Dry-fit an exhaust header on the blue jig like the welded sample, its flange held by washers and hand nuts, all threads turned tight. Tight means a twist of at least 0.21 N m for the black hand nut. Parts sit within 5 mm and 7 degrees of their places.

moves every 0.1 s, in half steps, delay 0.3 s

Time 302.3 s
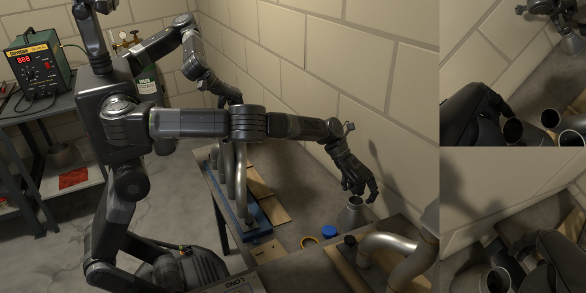C532 R586688450500600500566500425066t515507624i524587625m506587625r490540566l478539559e505606434 L497643513500600502400500495019t514478624i514431625m506455563r489457556l478458551e460579589

L497500501
hold
hold
Lt502484496i503516496
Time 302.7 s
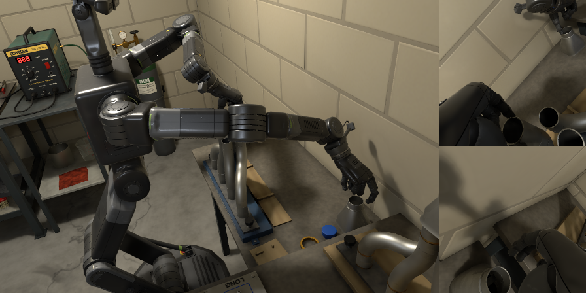C532 R586688450500600500566500425066t515507624i524587625m506587625r490540566l478539559e505606434 L497644513500600501400500495019t515478624i514431625m506455563r489457556l478458551e460580589

L498500503t501494499i501506499
Lt500501500i500499500
hold
Lt500502500i500498500
Lt500502500i500498500
Lt500505500i500494500m500500501r500500501l500500501
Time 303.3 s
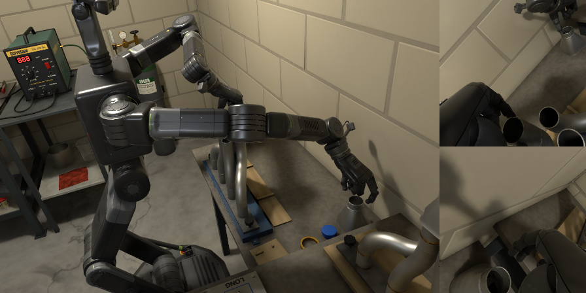C532 R586688450500600500566500425066t515507624i524587625m506587625r490540566l478539559e505606434 L497644513500600502400500495022t515479624i515429626m506455563r489457556l478458551e460580589

Lt500506500i500493500m500501505r500502503l501502504
Lt500504500i500495500m500502507r501503504l500501503
Lm500502508r501503504l501502505
Lm500500506r500501505l500500503
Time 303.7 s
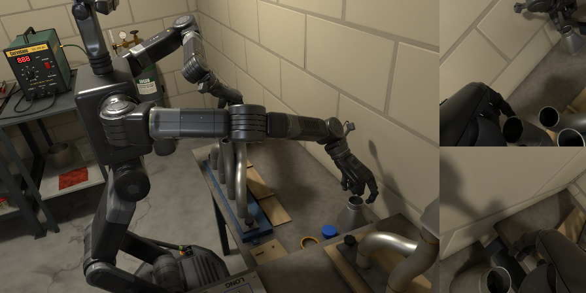C532 R586688450500600500566500425066t515507624i524587625m506587625r490540566l478539559e505606434 L497644513500600502400500495029t515484624i515424626m506456564r490458557l478459552e460580589

Lm500499504r500500505l500500503
L497496501l500500502
L497484501m500500502
L497470501m500500501r500500501l501500501
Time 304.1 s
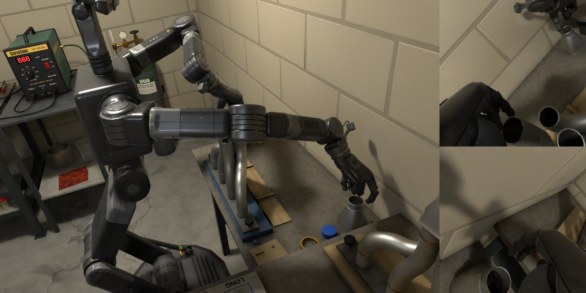C532 R586688450500600500566500425066t515507624i524587625m506587625r490540566l478539559e505606434 L497644513500600502400500495031t515485624i515422626m506457573r490460563l478460557e460580589

L498460511r500500501l501500501e487476513
L500462524t500501500i500498500e480476523
L506488552t500503500i500496500
L510522577l500501501
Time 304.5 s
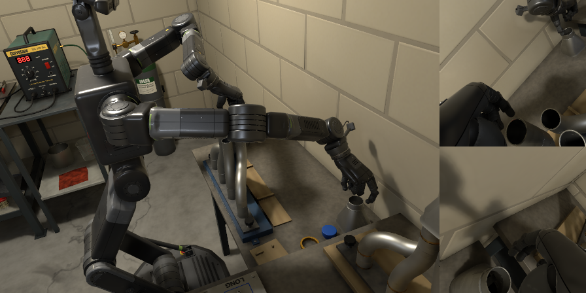C532 R586688450500600500566500425066t515507624i524587625m506587625r490540566l478539559e505606434 L497639514500600502400500495031t515485624i515422626m506457574r490460565l479460558e459577589

L514546597504496498500
L516554601506492495500
L518558602506492495500e461534558
L518558597505492496500e458534558
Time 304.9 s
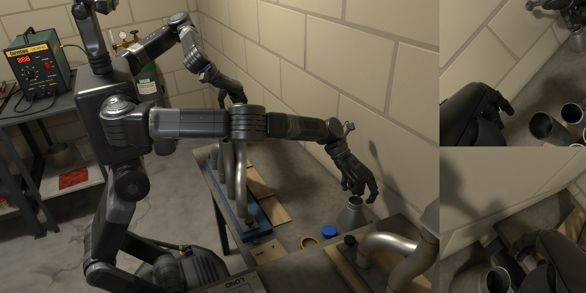C532 R586688450500600500566500425066t515507624i524587625m506587625r490540566l478539559e505606434 L499642527500600502400500494036t515488624i515418626m506457574r490460566l479461560e453580601

L520560598505494496500e456536554
L521560597503496495500e456538547
L523562598
L526560597
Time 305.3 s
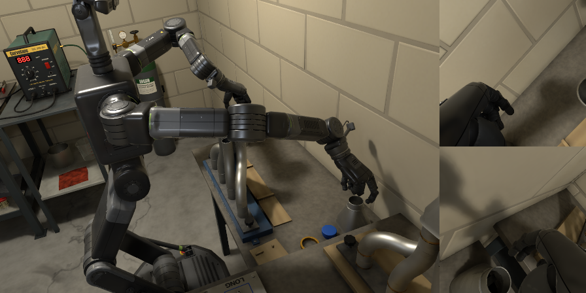C532 R586688450500600500566500425066t515507624i524587625m506587625r490540566l478539559e505606434 L504654547503600506401504489036t515488624i515418626m506457574r490460566l479461560e445587612

L528562597
L531562594497502501500
L532564592496504502500e472524520
L534564591495506504500
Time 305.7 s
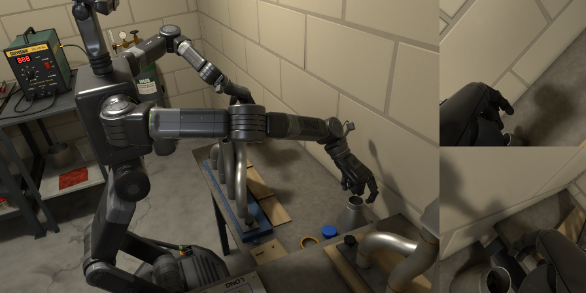C532 R586687450500600500566500425066t515507624i524587625m506587625r490540566l478539559e505606434 L509667566504600507401505489036t515488624i515418626m506457574r490460566l479461560e436595620

L535564587493506503500
L537562581493508503500
L533558569495506504500
L530550555496504502500
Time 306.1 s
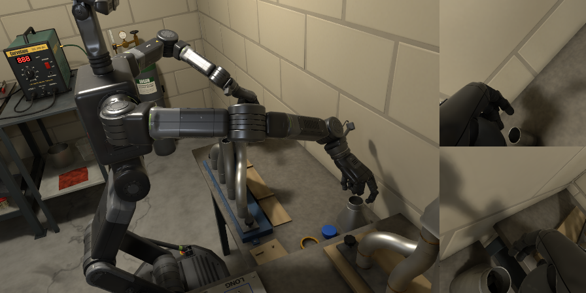C532 R586688450500600500566500425066t515507624i524587625m506587625r490540566l478539559e505606434 L516680584502600503400502492036t515488624i515418626m506457574r490460566l479461560e431600623

L523542537
L515534525
L508520510
L502506504
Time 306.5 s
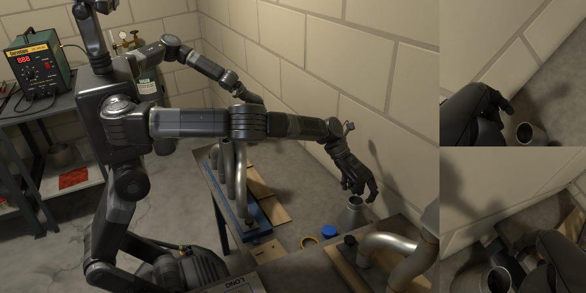C532 R586688450500600500566500425066t515507624i524587625m506587625r490540566l478539559e505606434 L522691596499600500400499495036t515488624i515418626m506457574r490460566l479461560e434604622

hold
hold
hold
hold
hold
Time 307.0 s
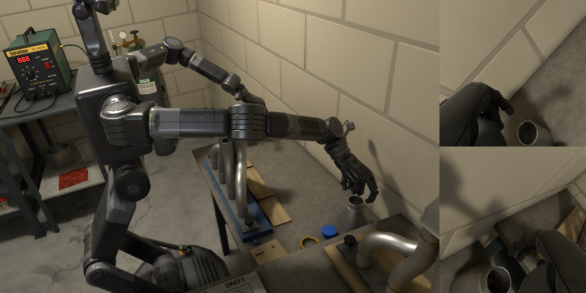C532 R586688450500600500566500425066t515507624i524587625m506587625r490540566l478539559e505606434 L524694598500600500400500495036t515488624i515418626m506457574r490460566l479461560e435606621

L498496496
Le508494496
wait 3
L497512498
L497526498t500496500i500503500
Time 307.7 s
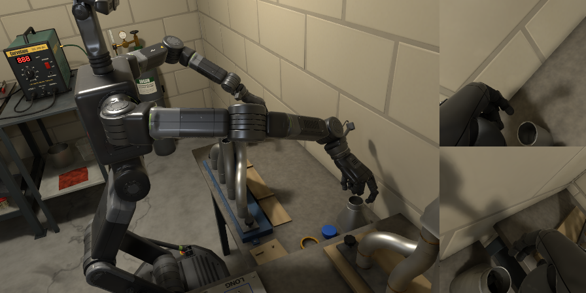C532 R586687450500600500566500425066t515507624i524587625m506587625r490540566l478539559e505606434 L524693597500600500400500495036t515488624i515418626m506457574r490460566l479461560e435605620

L498536496t500494500i500505500
L501534498
L499530497t500496500i500505500
L498524499t500496500i500506500
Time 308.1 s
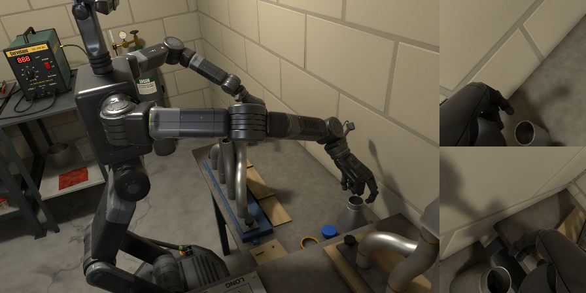C532 R586688450500600500566500425066t515507624i524587625m506587625r490540566l478539559e505606434 L523697597500600500400500495034t515487624i515419626m506457574r490460566l479461560e436608620

hold
Lt500496500i500506500
L497498501t500496500i500506500
Lt500496500i500506500
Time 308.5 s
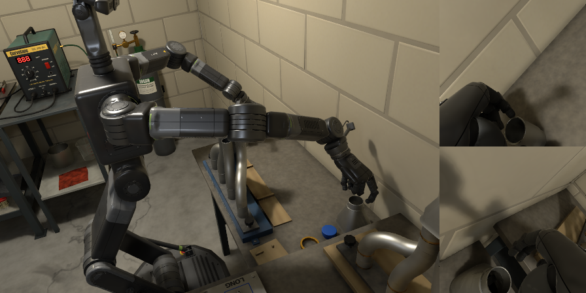C532 R586688450500600500566500425066t515507624i524587625m506587625r490540566l478539559e505606434 L524703597500600500400500495025t515481624i515426626m506457574r490460566l479461560e437612619

Li501505499
L498496499t501490498i502512497m500500498r500499498l500499498
L498486499t502482495i503519494m500500497r500500497l501500497
L501470496t502479494i503520494m500500497l501500497
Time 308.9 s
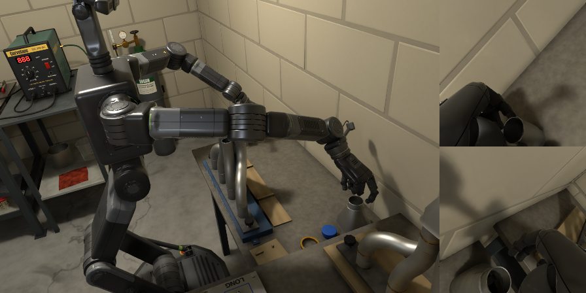C532 R586688450500600500566500425066t515507624i524587625m506587625r490540566l478539559e505606434 L524703597500600500400500495021t515479625i515429626m506457574r490460566l479461560e437612619

L508456481t502478494i503520494m500500497r500500497l501499497
L517450461m500500497r500500497l501500497e520472489
L525448442501500503500t502479495i502520494m500500497r500500497l500500498
L531442427499498504500m500500497r500500497l500500498
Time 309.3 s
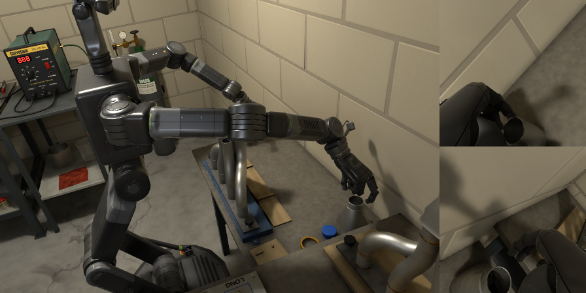C532 R586688450500600500566500425066t515507624i524587625m506587625r490540566l478539559e505606434 L524700596500600500400500495019t515478624i516431625m506456571r490460563l479461557e437609619

L529440415499498504500
L525436406498498506500m500500497r500499497l500499498e547470459
L518434403500498507500e548462455
L512432404m500500497l500499498e541464458
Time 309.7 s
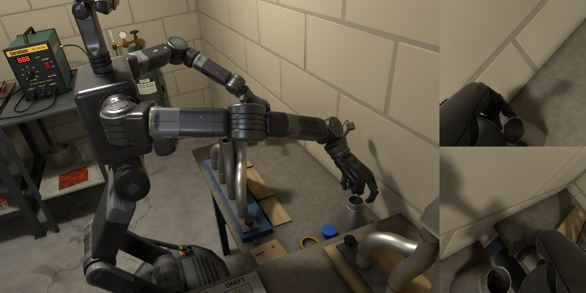C532 R586688450500600500566500425066t515507624i524587625m506587625r490540566l478539559e505606434 L529690585498600500400498494019t515478624i515431625m506456567r491460560l479460554e444604614

L505432404499500504500m500499498r499499499e537466460
L499432405499502504500e534466458
L494432406501504503500e527462460
L488430407499506502500m500499499r500499499l500499499e524460461
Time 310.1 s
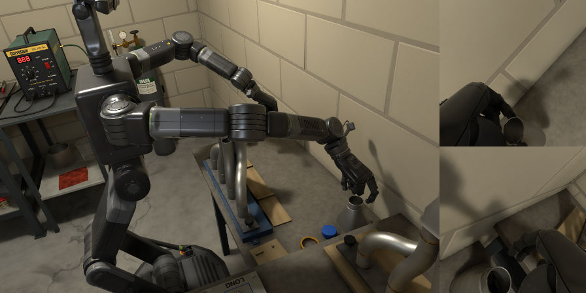C532 R586688450500600500566500425066t515507624i524587625m506587625r490540566l478539559e505606434 L533677565494600500400494493019t515478624i515431625m507456564r491459557l479459552e452597606

R497496501 L479432410499506502500
L473426411500506500500
L467432414500508500500
L463430416498510499500
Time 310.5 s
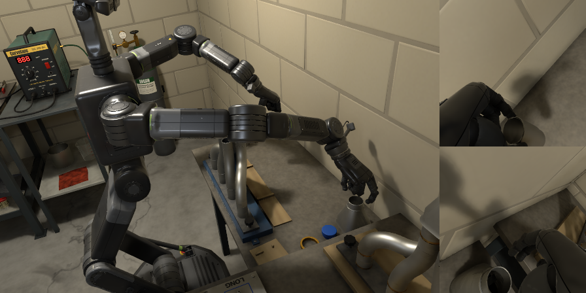C532 R586688450500600500566500425066t515507624i524587625m506587625r490540566l478539559e505606434 L532664547492600499400492496020t515478624i515431625m506455563r490458556l478458551e457589598

L455430416499512497500e507456468
L449430419498514496500e504454469
L442434422498514496500
L438436424499514494500
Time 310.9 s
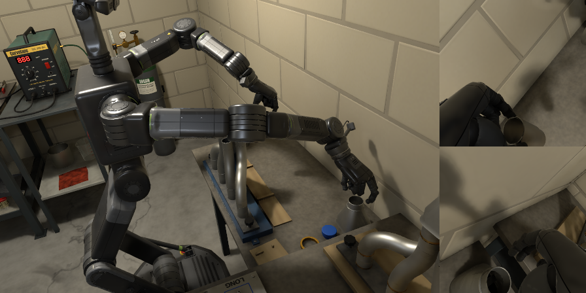C532 R586688450500600500566500425066t515507624i524587625m506587625r490540566l478539559e505606434 L526651529493600500400493502020t515478624i515431625m506455563r490458556l478458550e459581592

L436444430501514496500
L436452437501514496500
L438466448499512497500e497470479
L445480460498510496500e498478482
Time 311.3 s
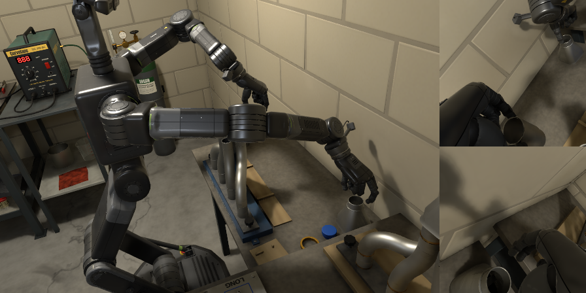C532 R586688450500600500566500425066t515507624i524587625m506587625r490540566l478539559e505606434 L515638513496600500401497511020t515478624i515431625m506455563r490458556l478458550e459573587

L459500475499508497500
L473512486499506497500
L486512495
L496504499
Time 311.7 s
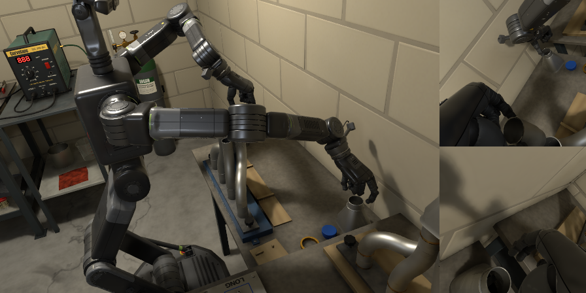C532 R586688450500600500566500425066t515507624i524587625m506587625r490540566l478539559e505606434 L504633503499600500402499519020t515478624i515431625m506455563r490458556l478458550e459568583

hold
hold
hold
hold
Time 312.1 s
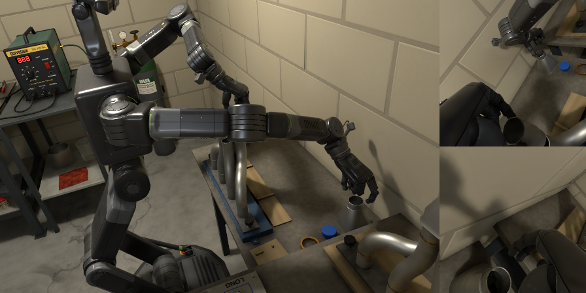C532 R586688450500600500566500425066t515507624i524587625m506587625r490540566l478539559e505606434 L502635502500600500402500521020t515478624i515431625m506455563r490458556l478458550e459569583

hold
L498498503
L497498505
hold
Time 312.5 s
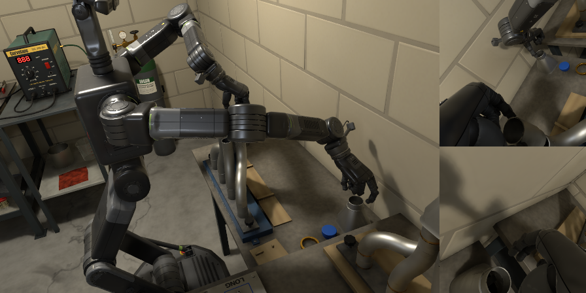C532 R586688450500600500566500425066t515507624i524587625m506587625r490540566l478539559e505606434 L502635502500600500402500521020t515478624i515431625m506455563r490458556l478458550e459569583

hold
hold
hold
L494500501
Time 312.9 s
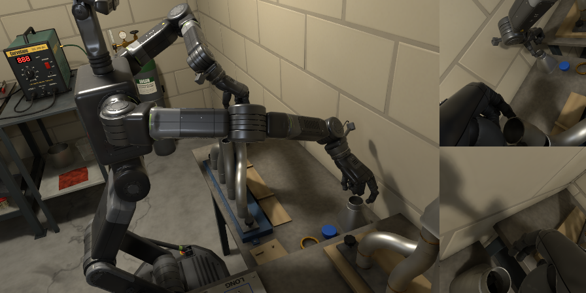C532 R586688450500600500566500425066t515507624i524587625m506587625r490540566l478539559e505606434 L502635502500600500402500521020t515478624i515431625m506455563r490458556l478458550e459569583

L491502503502500501500
L491506503
L492508504
L493508503
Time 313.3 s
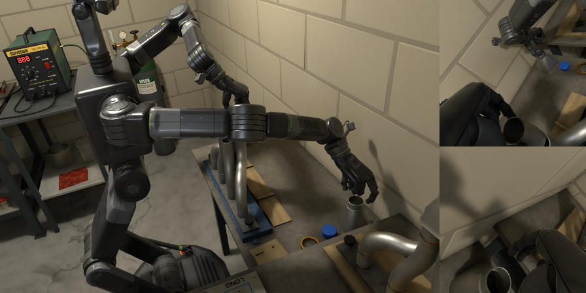C532 R586688450500600500566500425066t515507624i524587625m506587625r490540566l478539559e505606434 L501635502500600500402500521020t515478624i515431625m506455563r490458556l478458550e459569583

L496508502
L497508501
L497510501
L497508501
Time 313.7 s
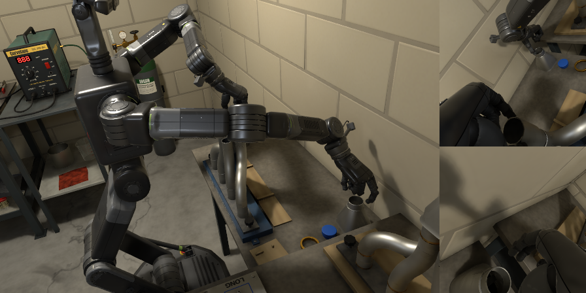C532 R586688450500600500566500425066t515507624i524587625m506587625r490540566l478539559e505606434 L500637503499600501402499521020t515478624i515431625m506455563r490458556l478458550e459570584

L497508501
L496508502
L496510502
L496510502
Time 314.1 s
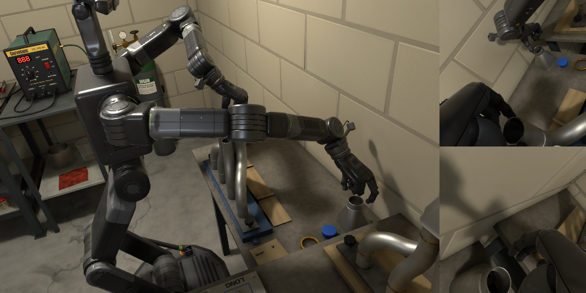C532 R586688450500600500566500425066t515507624i524587625m506587625r490540566l478539559e505606434 L501640502499600501402499521020t515478624i515431625m506455563r490458556l478458550e460571583

L497510501
L497508501
L497506501
L497504501
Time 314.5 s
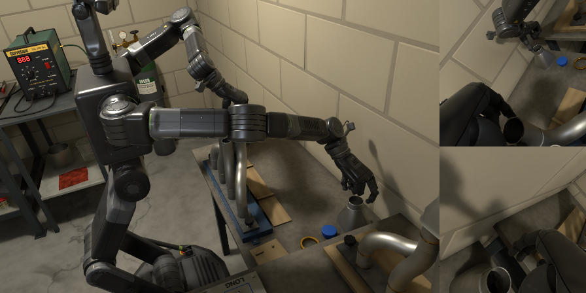C532 R586688450500600500566500425066t515507624i524587625m506587625r490540566l478539559e505606434 L500642503499600501402499521020t515478624i515431625m506455563r490458556l478458550e461573583

Lt503479495r500499500
hold
hold
L493498503
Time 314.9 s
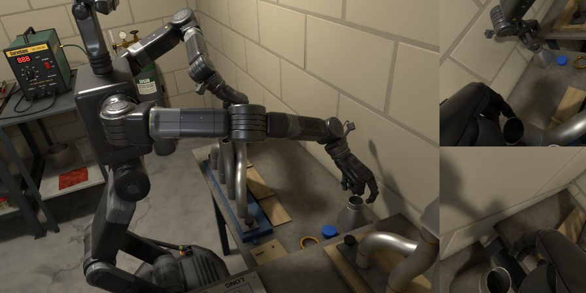C532 R586687450500600500566500425066t515507624i524587625m506587625r490540566l478539559e505606434 L501644503499600501402499521020t515478624i515431625m506455563r490457556l478458550e461574583

L491500503t503484496i502515496
Lt501495499i501505499
Lt500501500i500499500
Li500499500
Lt500502500i500499500
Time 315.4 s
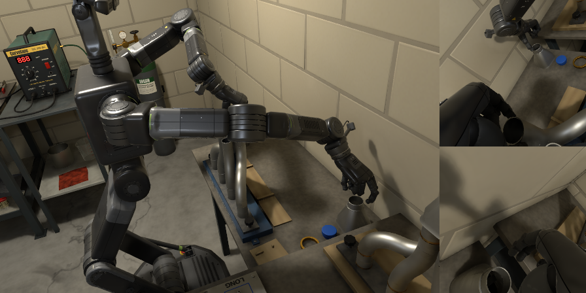C532 R586688450500600500566500425066t515507624i524587625m506587625r490540566l478539559e505606434 L500644503499600501402499521020t515478624i515431625m506455563r490457556l478458550e461574583

Lt500502500i500498500
Lt500506500i500494500m500501502r500501501l500501501
Li500493500m500501505r500500503l501503503
Li500495500m500500506r500501504l500501504
Lt500501500m500500506r500500505l501502504
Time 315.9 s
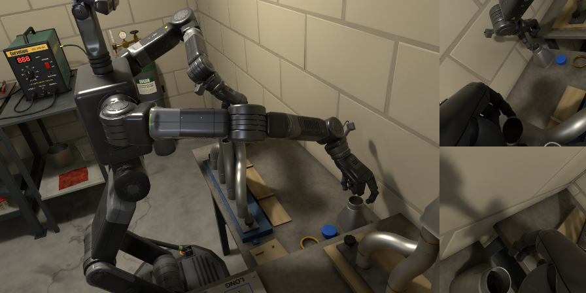C532 R586688450500600500566500425066t515507624i524587625m506587625r490540566l478539559e505606434 L500644503499600501402499521026t515481624i515427625m506455563r490457556l478458551e461574583

Lm500500506r500502505l500501505
Lm500501505r500500503
L496494502r500500502l500500503
L496482502r500500502e494486501
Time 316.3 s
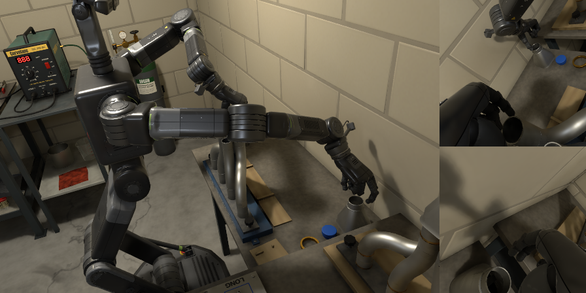C532 R586688450500600500566500425066t515507624i524587625m506587625r490540566l478539559e505606434 L500644503499600501402499521031t515485624i515422625m506456571r490458562l479461556e461574583

L498468503m500500501r500501503l501500502e490476500
L497456508r500501501
L494452520t500503500i500497500r500501501
L491468549502502501500t500504500i500496500
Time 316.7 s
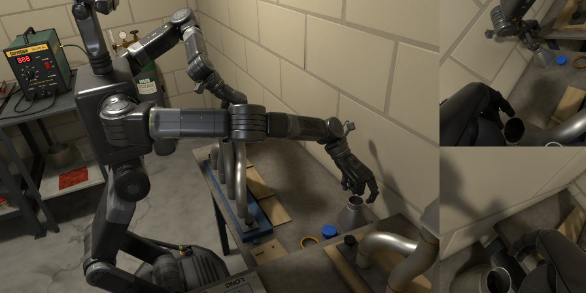C532 R586688450500600500566500425066t515507624i524587625m506587625r490540566l478539559e505606434 L500641503499600501402499521031t515485624i515422625m506456574r490459565l479461559e460571584

L488488581
L488510603502502501500
L488520610e445520588
L489528609503502499500e441522583
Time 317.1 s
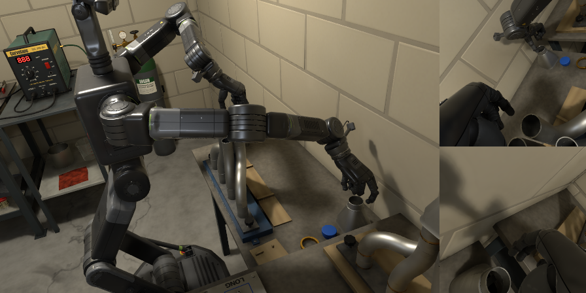C532 R586688449500600500566500425066t515507624i524587625m506587625r490540566l478539559e505606434 L499635511499600501402499522036t515488624i515418625m506456574r490460566l479461560e454569592

L492532608e437528578
L493540606e435536574
L497542604
L498546603
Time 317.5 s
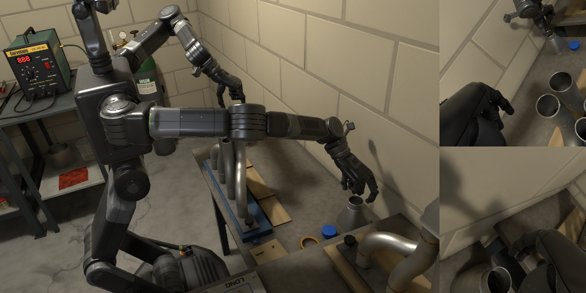C532 R586687450500600500566500425066t515507624i524587625m506587625r490540566l478539559e505606434 L497640533499600502403499523036t515489624i515418625m506456574r490460566l479461560e442574609

L498548603
L501552602
L503554599e441532537
L505558595
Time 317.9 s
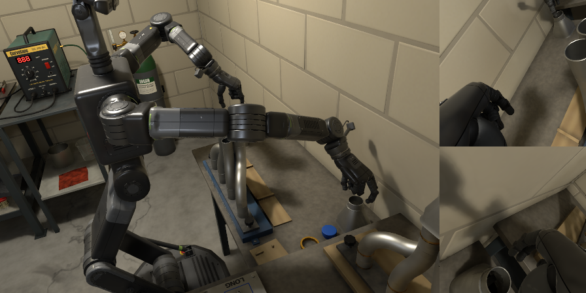C532 R586687450500600500566500425066t515507624i524587625m506587625r490540566l478539559e505606434 L497650554499600502403499523037t515489624i515418625m506456574r490460566l479461560e429582622

L504560593
L506564591
L508566591498500499500
L510570589498498499500
